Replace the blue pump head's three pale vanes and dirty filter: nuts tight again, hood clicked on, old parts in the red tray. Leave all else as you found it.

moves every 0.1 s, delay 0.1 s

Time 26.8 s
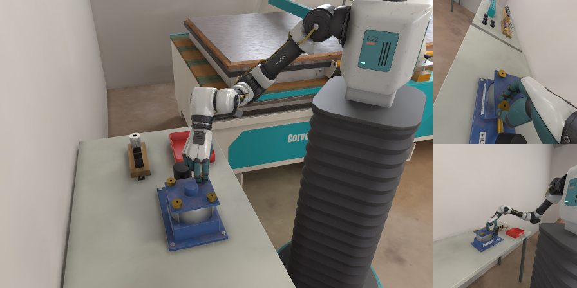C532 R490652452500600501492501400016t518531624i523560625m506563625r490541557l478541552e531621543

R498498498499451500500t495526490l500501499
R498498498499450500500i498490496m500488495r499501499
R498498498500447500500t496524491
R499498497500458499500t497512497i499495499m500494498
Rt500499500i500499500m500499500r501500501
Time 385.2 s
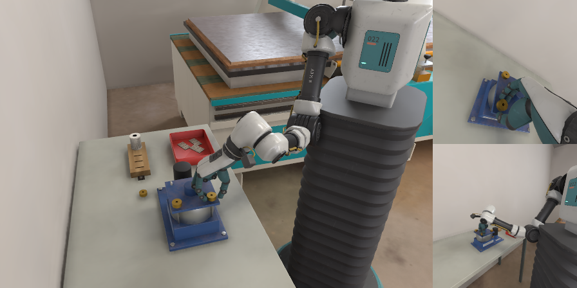C532 R497652429501600500401501487028t514525624i525567625m507569625r490542556l478542551e569634488

R501499499500446500500r500499506l501498505
R501498500500448500500r500499505l500498504
R502498500499449500500t501500500l501498504
R502498500499450499500r500501504l500499504
R502498500500448499500
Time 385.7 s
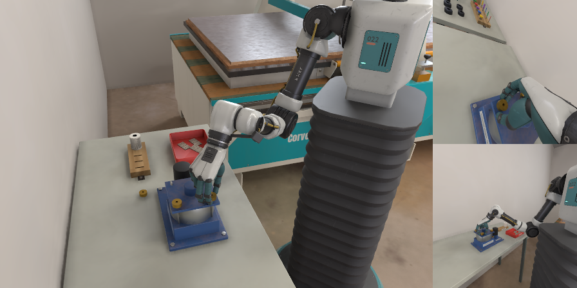C532 R496652429499600501457500410029t515524624i524568625m507569625r490540561l478539555e552635507

R501498500500445499500t500501500m500499500r500500504l500501503
R501498500500445499500t500505500i499496500m500495500
R501498500500445499500
R501497499499458498500t500504500i500496500m500495500
R502497500499481498500t500504500i500501500m500501500
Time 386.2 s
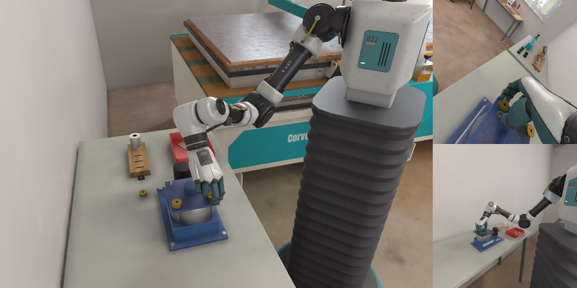C532 R496652429499600500560501420022t515528624i524566625m507565625r490540566l478539559e531622501

R502497501500510500500t500507498i500497499m499497499r500500499
R502498502501537501500t501520493i499491497m499492496r500500497l501500498
R502498501500551500500t503530487i498485495m499485493
R502498500499556500500t505530487i497484495m500485493r500500497l501500497
R502498499500555500500i497483494m500484493r500500497
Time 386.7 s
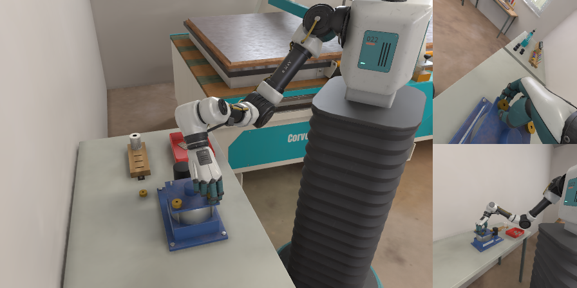C532 R496652429500600501528501404017t513532623i524565625m506564625r491540564l479539558e536627509

R502498499500554501500t506529488l500500498
R502498499500552501500r499500497l500500498
R502498499500551501500t507530487l500500498
R501498500500552500500i497484495r500500497l500501498
R501498500501554500500
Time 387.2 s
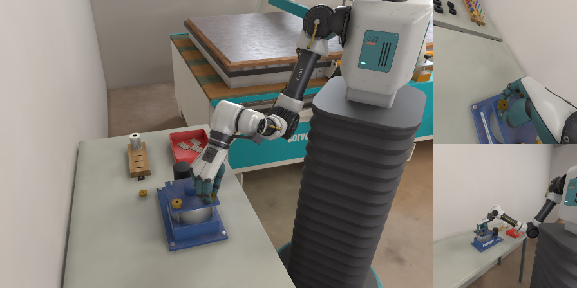C532 R496652429500600500435500424017t513531624i524564625m507563624r490540560l479540555e558637503

R501498499501555500500r500501498l500501498
R501498499501556501500
R501498499501556501500
R501498499501557500500i498484494m498486494r500501499l500501499
R501498500501549500500t504521493i499489497m499491497
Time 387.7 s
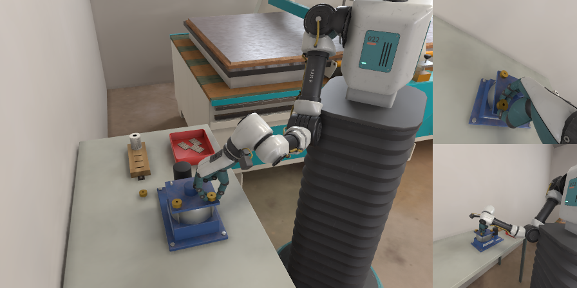C532 R497652429501600499401501515017t514531624i524564625m507562624r490541557l478541552e569632484

R500497500501528501500t501505498i499497499m500498499r500500501l500499500
R500497500501502501500t500499500i499502500m501502500r500499501l500499501
R501498500500474500500t501497500i499504500m501504500
R502498500500454500500t501497500i500505500m501505500
R502498501500446500500
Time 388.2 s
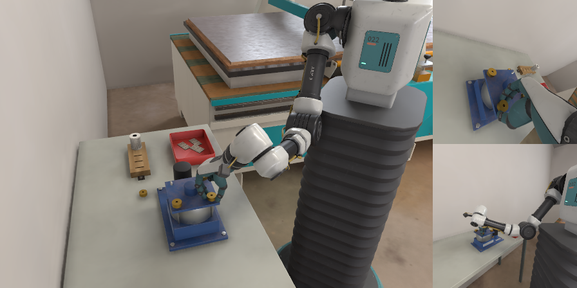C532 R496652429500600500409501542022t514528624i523566625m507565625r490541558l478541552e567628478

R501498501500445500500t500497500i500501500m500501500
R500498500500444501500t500498500m499501500r500500503l501499502
R501498500500444501500r500500504l501499504
R502498500500447500500
R501498500500448500500r500500502
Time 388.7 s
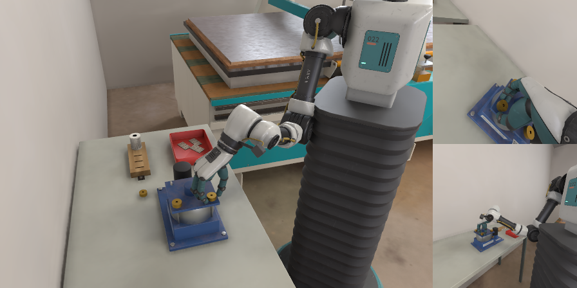C532 R496652429500600501423500436029t514525624i523569625m507568625r490541561l479540555e560637501

R501499500499449499500r500500502l500500502
R502499500500449499500r500500502
R501498500500448499500r500500502l500500502
R501498500500446499500t501502500i500497500m500497500r500500503l501499502
R500498500500444499500t501509500i500496500m500496500
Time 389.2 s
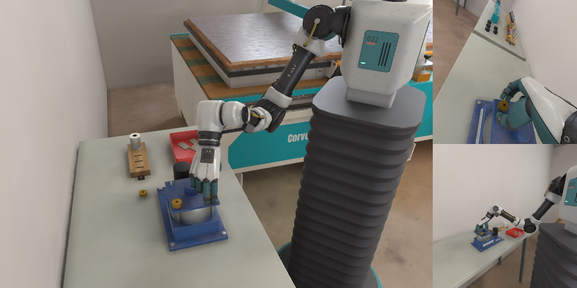C532 R497652429499600501498501400029t514524624i523569625m507568625r490541564l478540558e542631511

R500498500500445499500t501504500i500496500
R501497500500463499500t500503500i500496500m500496500
R502497500499485499500i500499500m500499500
R502498501t500516495i499494498m499494498r500500498l500501498
Rt501529489i498488495m499490495r500500497l500500497
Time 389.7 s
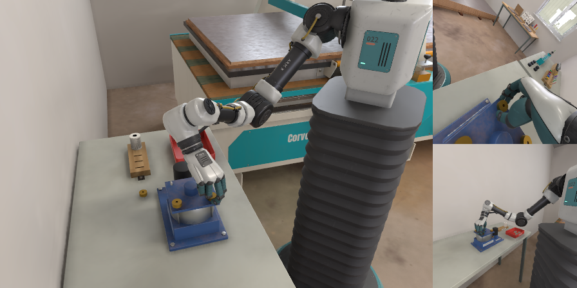C532 R496652429500600500567500426021t516527625i523564625m507564625r490540566l479539559e531621501

R501498500501502500500t502533486i498486494m499487493
R501498500501519500500t502530487i498486495m500486494r500500497l501500497
R501498499501541501500t502530487r500500497
R501498500500553501500i498486495l501501498
R501498500499555500500r499500497l500500498
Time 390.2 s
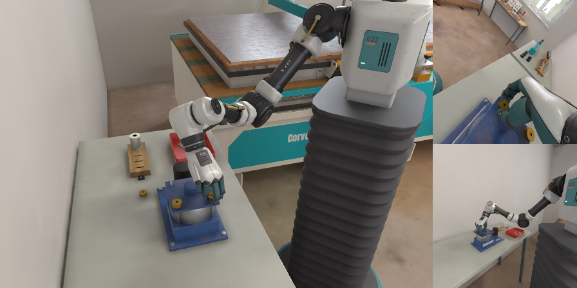C532 R496652429500600501542501409017t516531624i523563624m507564624r491540562l479539555e534625507

R501498499499554500500
R501498499500552501500t502530487m499485493r500501497l500500498
R501498500501551501500
R500498500501551500500
R500499500501551500500r499501498l500501499
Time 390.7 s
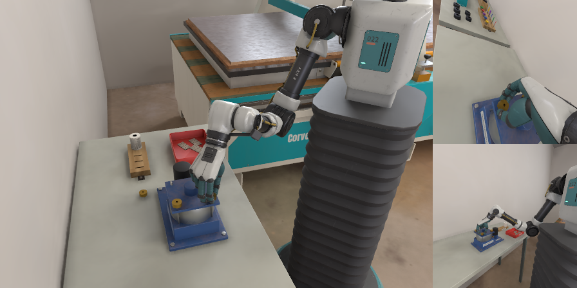C532 R497652429500600499447500415017t516531624i523563624m507564625r490541558l479539552e555636506

R500498501501554500500
R500498501501555501500
R500498501501556501500r500501499l500501499
R500498501501556500500
R500498502501556500500
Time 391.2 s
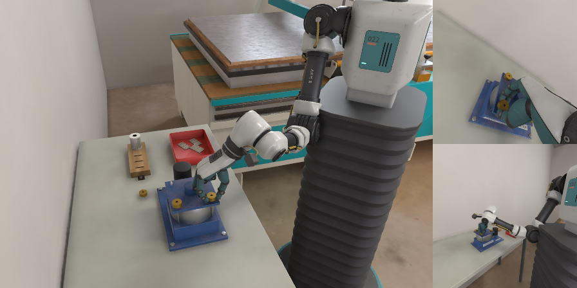C532 R497652429501600499400501499017t516531624i523562624m507564624r490542556l478541551e570633486

R501498502501544501500t501518494i499492498m499492497
R501498502501522501500t500502500i500499500m500499500
R501498502500495500500t500498500i500502500m500502500
R501498502500469499500t500497500i500504500m500504500
R502499502500452499500t500498499i500504500m500504500
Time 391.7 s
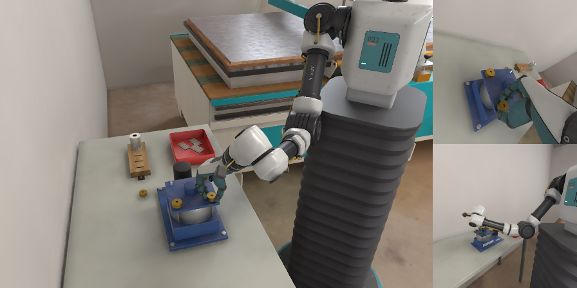C532 R496652429500600500415500552021t516528624i524563625m507565625r490543556l478541551e566626476

R502499501499445500500i500502500m500501500
R501498500499443501500t499498500r500499502l500499501
R501498500499443501500i500499500m500499500
R501498500499445500500m500501500r500499504l500499501
R501498499499446500500i500501500r500499504l501499505
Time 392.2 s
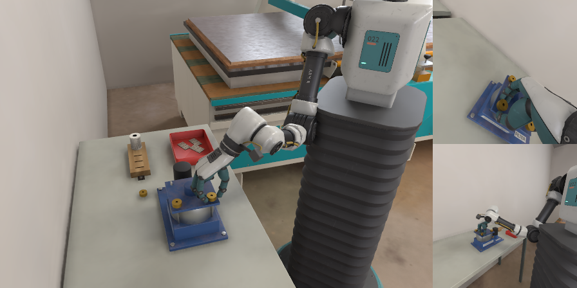C532 R496652429500600501409501459027t515525624i523567625m506567625r490542557l478540551e567636494

R501497499499448500500r500499504
R502497500499449500500
R502497500499448500500r500500502l500500503
R502498500499446499500i500501501r500500502l500500502
R502498499499444499500t500504501i500497501m500496501r500500504l500500503
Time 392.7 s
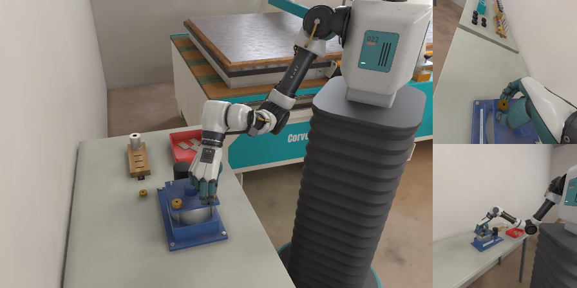C532 R496652429499600501482501402028t515525624i523568625m507568625r490540562l478539557e545633510

R502497499499444499500t500504500
R502497499499448499500t500504500i500494500m500496500
R502497500499466499500i500498499m500500499
R502497501499491499500t500512497i499490497m500495498r500500499l501500499
R501498502500521500500t501524492i498484495m499490496r500500497l501500497
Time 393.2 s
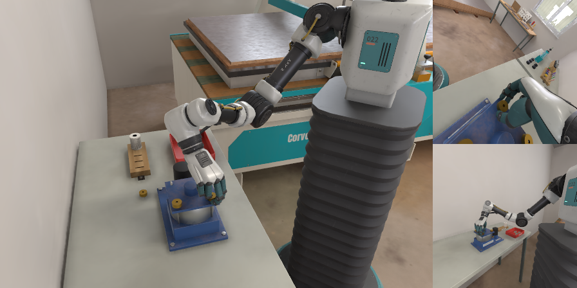C532 R497652429500600500565500424024t516527625i524568627m506564625r490540566l478539560e531621501

R501498501500544500500t501521493i499490497
R502498501500554500500t502520493i498490497r500500497l501500497
R502498500500555501500t503523492i498488496m500488495r500500497
R502498499500553501500t504525490i498486495m500487494l500500498
R501498499500551501500t505530487i497484494m500485493r500500497l500500498
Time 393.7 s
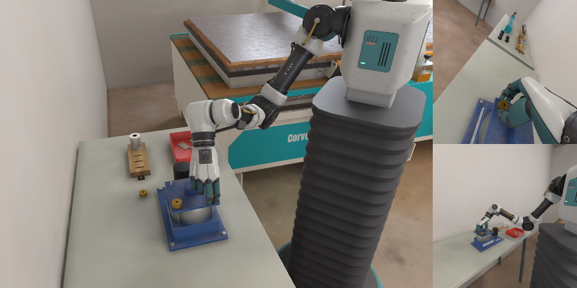C532 R497652429500600500498500400018t515531624i524564625m506564625r490540562l479539556e541631511

R501498500500552500500l500500498
R501498500500552500500r500501497l500501498
R501498500501552501500l500501498
R501498500502554501500
R501498500501556500500t502526490i498486496m499488495r500501498l500501499
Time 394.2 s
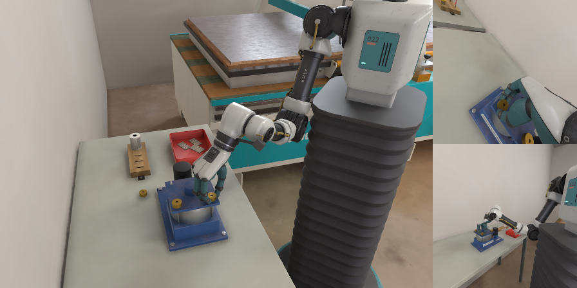C532 R497652429501600499411500453017t517531624i523564625m506563624r490541558l479540552e567636494

R501498500501555500500t501520493i499488497m499490497l500501499
R501498500501555500500m500490496
R501498501501556500500t503520493i498489496r499501499
R501498501501541501500t503510497i498495498m500495498r500501500
R501497501t503500500i499501500m499500500r500500501
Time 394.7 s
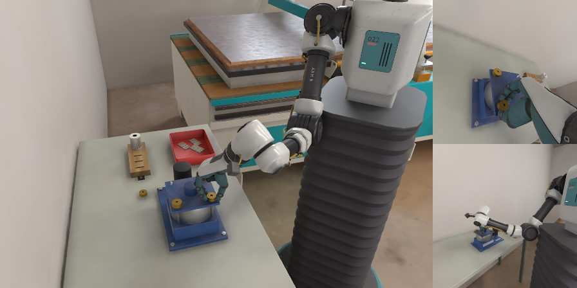C532 R497652429501600500410501543017t512531624i525562625m507563625r490542556l478541551e567628478

R502497501500492500500t505498500i500504501m499502500r500499500
R502498501499471500500t505497500i500506501m499504500
R501498500499458500500t503497500i500505500m500504500
R501498500500454500500t501500501i499500500m501500501r500500502l500499502
R501498500500453500500t500504501i500494500m501496501r500499510l501498508
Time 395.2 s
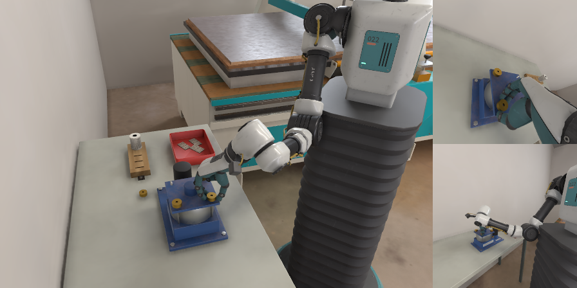C532 R497652429500600500403500522026t515526624i524568626m506567625r490541556l478541551e569631482

R501499500500453500500t500505500i500495500m500495500l501498508
R501498500500465501500t500506500i500494500m500495500
R501498501499484501500t501514496i499494498m500494497r500500501l500500501
R502499500499508500500t502526490i498488495m500490494r500500497l500500498
R502499500500532499500m499491495
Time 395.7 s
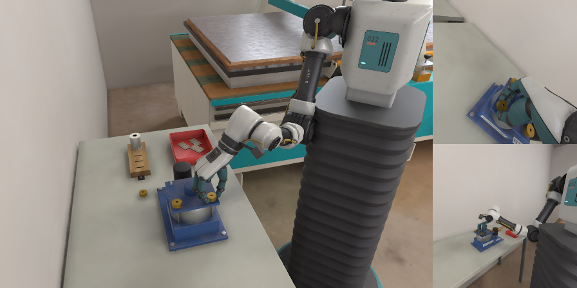C532 R496652429500600500410500457019t515529625i524564626m506562626r490540566l479539559e567636495

R501498499500544500500t502522492i498489496r500500497l501500497
R501498500501547501500t506525491i497488496m499488495r500500497
R501497501501548500500t510528489i497487496m499485494l501501498
R501497501500548500500t512531487i497486495m499484493r500500497l500500498
R501497502500536500500t513531487m499483493l500500498
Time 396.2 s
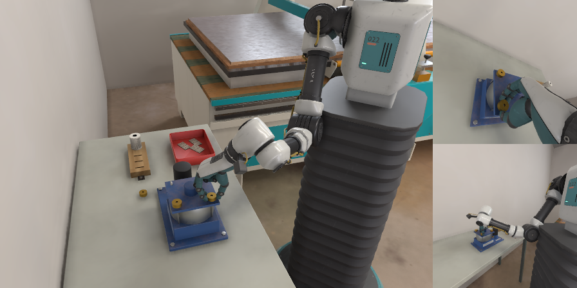C532 R497652429500600500404500529017t508531623i524562625m506564625r490540561l479539555e569630481

R501497502500517500500t516531486m500485493r500501497l500500498
R501497502500505500500l500501498
hold
Rt515530487r500501499
Rt507515496i498494498m500493497
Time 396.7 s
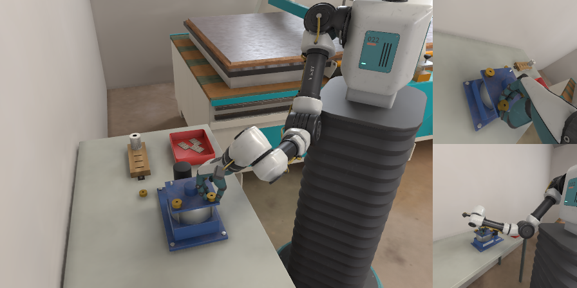C532 R496652429500600500418500558015t509532623i524561625m505563625r490541558l479540552e565625475

R501497502500501500500t499500500i500501500m500501500r500500501l500500501
Rt499498500i500502500m500502500r500499501
Rt500496500i500504500m500504500
Rt503494500i499507500m500506500r500500502l500500502
R502499500t505494500i499507500r500500503l500499504
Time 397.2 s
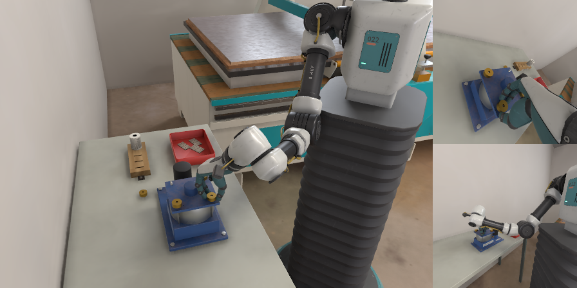C532 R496652429500600500419500559022t508528624i525564625m505565625r491541558l478540553e565625475

Rt505496500i499504500m501502500r500500504
Rt503499500m501501500r499500504l501499504
Rt502501500
R502499499r500500502
Rr500500502l500500501
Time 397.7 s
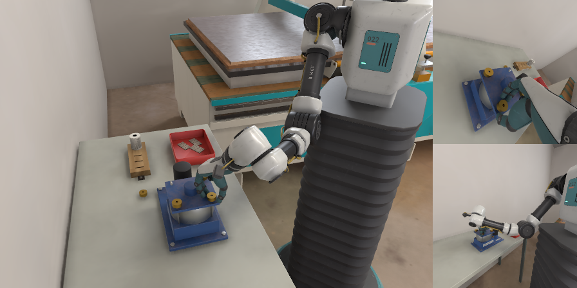C532 R496652429500600500419500559033t514523624i524571625m506570625r490541564l479539558e565625475

hold
hold
R501488500
R500479501500499500500
R495477505500494500500
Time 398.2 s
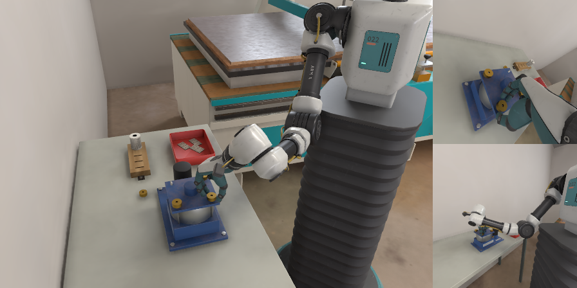C532 R496649429500600500419500558032t515523624i523571625m506570625r490541566l479539559e565625474

R488481511500488500500
R479485517500483500500
R471489522500480500500
R461493528500475501500
R455499533500471501500
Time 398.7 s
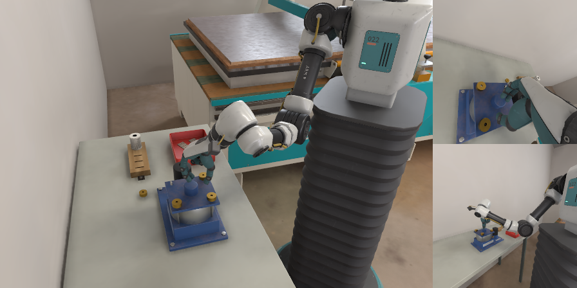C532 R485642437501600500406501533032t515523624i523571625m506570625r490541566l479539559e558627481

R453506535500469500500
R453513535500468500500
R454521533499468500500
R458528531499468500500
R461535529499468500500
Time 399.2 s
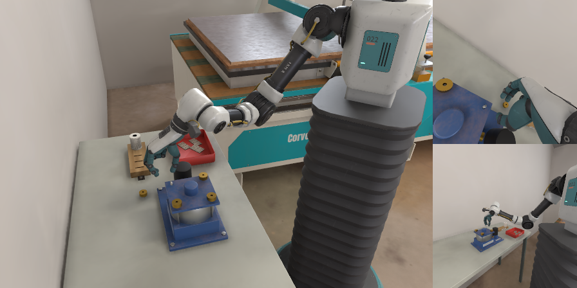C532 R459650455501600501403501474032t515523624i523571625m506570625r490541566l479539559e536628514

R464540527499468501500
R468541524499471501500
R473539521499474501500
R481530515499481501500
R489518509499488501500
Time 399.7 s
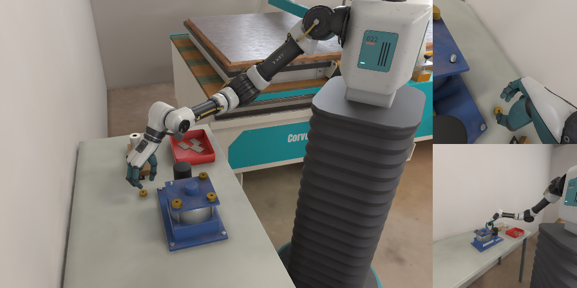C532 R441671468500600500431500428032t515524624i523571625m506570625r490541566l479539559e524618531

R495509504500494500500
R499503502500498500500
R501500500
hold
hold
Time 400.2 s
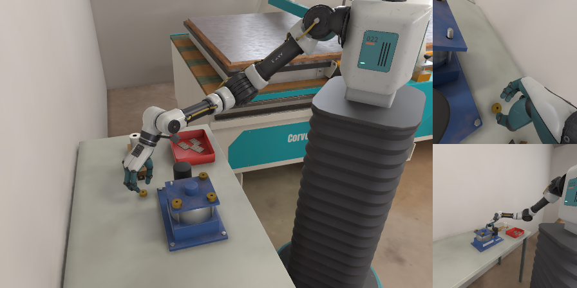C532 R438675469500600500437500422032t515524624i523571625m506570625r490541566l479539559e522616528

R502499500
hold
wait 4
R502497501
hold
hold
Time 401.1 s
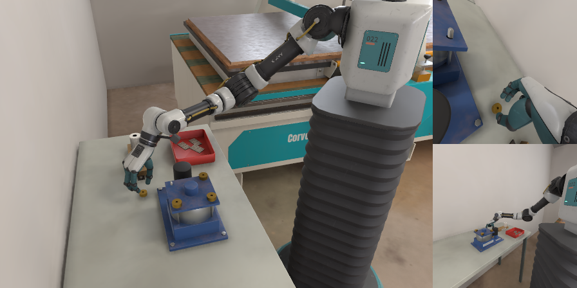C532 R438675469500600500437500422032t515524624i523571625m506570625r490541566l479539559e522616529

hold
R501506500
R500514501
R501516500
R501512500t500504500i500496500m500495500
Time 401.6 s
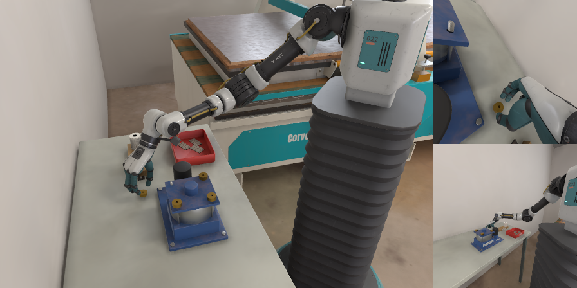C532 R438678470500600500437500422032t515524624i523571625m506570625r490541566l479539559e522617527

R502507500t500510500i500490500m500489500
R501502500t500505501i500495501m500496501
Rt501507499i500498500m500498499r500500499l500500499
R502499501t502519494i499495498m500493496r500500497l501500498
Rt504529488i498488495m499486493l501500497
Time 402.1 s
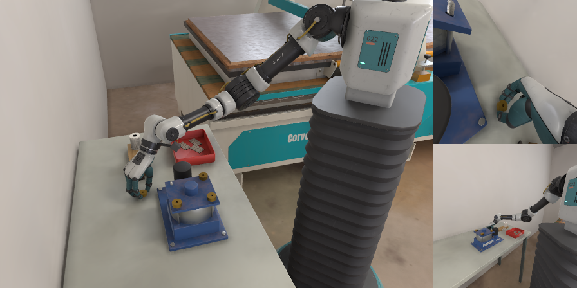C532 R438682470500600500437500422021t515530624i524565625m506565625r490541565l478539559e523617524

Rt503528488i498487495r500500497
Rt503529488i498484495m499483493r500500497l501500497
R501493500
R502488499500498500500r500500497l500501498
R505480497500491500500l500500498
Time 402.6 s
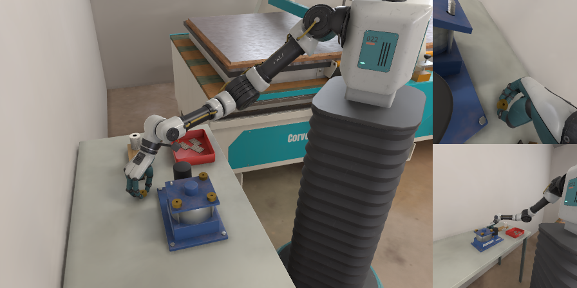C532 R438681470500600500437500422017t515532624i524564625m505563625r490540560l479539555e522617525

R509474494500483500500r500501497l500500498
R515465489500473500500
R521459483500465500500
R525455479500461500500t502529487i497485494r500501498l500501499
R527454477500459500500
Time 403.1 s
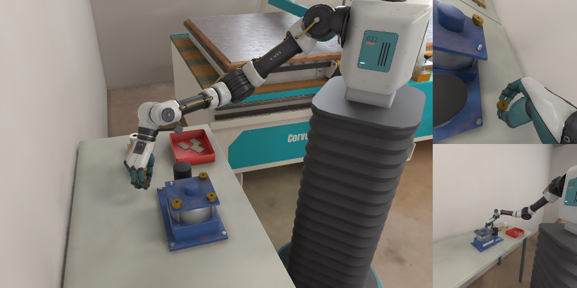C532 R444668465500600500470500404017t515532624i524564625m505563625r490541557l479539553e518612528

R529456476500459499500
R531460475500459499500r499501499l500501499
R532472474500462499500
R532483473500466499500
R527493478500474499500
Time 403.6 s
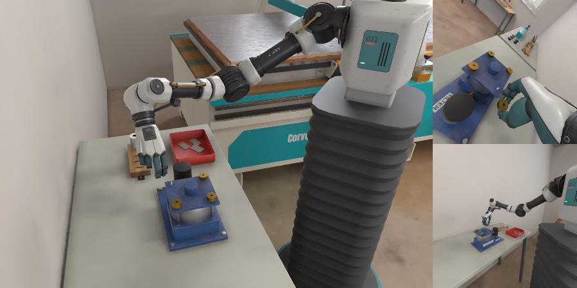C532 R459648452500600500543500410017t514532623i524563625m505563625r490543556l478541551e514605513

R520498485500483499500
R511499494500491500500
R504498499500497500500
hold
hold
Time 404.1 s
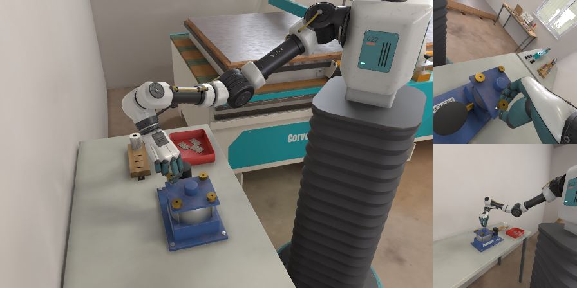C532 R467647445500600500567500426017t514532623i524563625m505563625r490543556l478541551e515604502

R502499501
R501501501
R501504502
R502505501
R502506501
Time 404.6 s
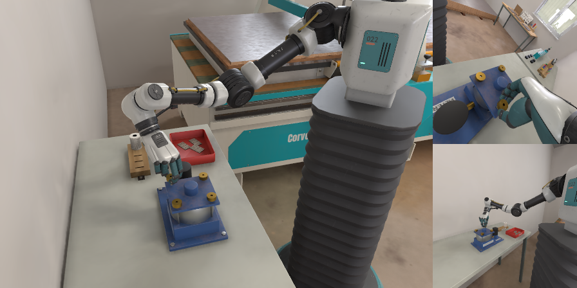C532 R466648446500600500567500425017t514532623i524563625m505563625r490543556l478541551e515604502

R502505500
hold
hold
R503499500500505500500
R503499499500512501500
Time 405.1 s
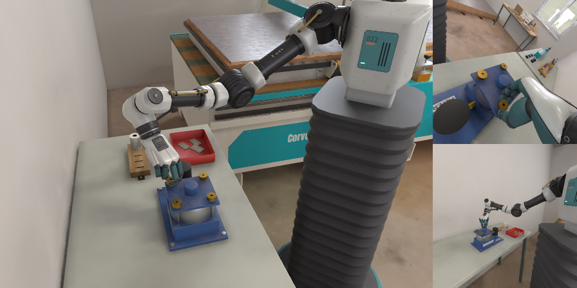C532 R466651446500600500567500425017t514532623i524563625m505563625r490543556l478541551e516604501

R502499500500526501500
R502499500500540500500
R502499500499546500500
R502499499499548500500t505530487m500486494l500501500
R502499499500548500500
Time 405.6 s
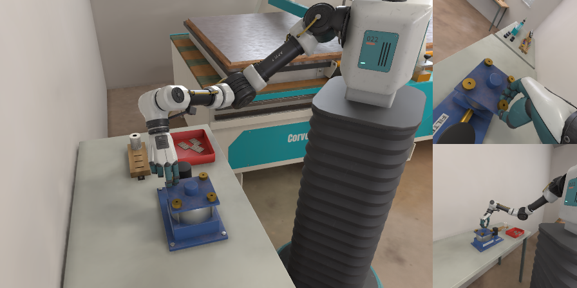C532 R467651446500600501519501402017t513531623i524563624m505563625r490543556l478541551e520614519

R502499499500548500500
R502499499500548500500
R501499499500551501500
R501499499500554501500
R501499499500556501500
